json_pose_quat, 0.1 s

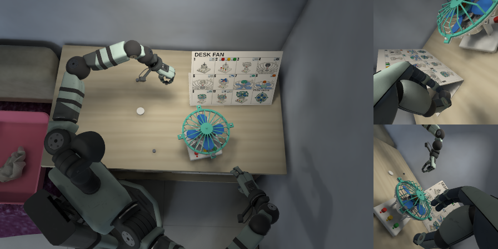R 458 -329 310, 14 36 -92, 33 86 39, 52, tips 13 7 105, 20 72 105, 6 72 105, -8 34 55. L 583 192 219, -1 2 -100, -63 77 2, 5, tips 13 -25 105, 13 -49 106, 6 -37 55, -8 -35 49. Base. Camera 80 -349 1580, 29 23 -93, 72 -70 5
{"right": {"position": [0.458, -0.329, 0.310], "rotation": [0.034, 0.179, 0.964, 0.195], "gripper": 0.052, "thumb": [0.013, 0.007, 0.105], "index": [0.020, 0.072, 0.105], "middle": [0.006, 0.072, 0.105], "ring": [-0.008, 0.034, 0.055]}, "left": {"position": [0.583, 0.192, 0.219], "rotation": [0.002, 0.337, -0.942, -0.009], "gripper": 0.005, "thumb": [0.013, -0.025, 0.105], "index": [0.013, -0.049, 0.106], "middle": [0.006, -0.037, 0.055], "ring": [-0.008, -0.035, 0.049]}, "base": [0.000, 0.000, 0.000]}

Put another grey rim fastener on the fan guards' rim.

{"right": {"index": [0.020, 0.072, 0.106]}, "left": {"position": [0.596, 0.133, 0.220], "rotation": [0.001, 0.337, -0.942, -0.007], "gripper": 0.000, "thumb": [0.014, -0.033, 0.103], "index": [0.015, -0.041, 0.104], "ring": [-0.008, -0.035, 0.048]}}
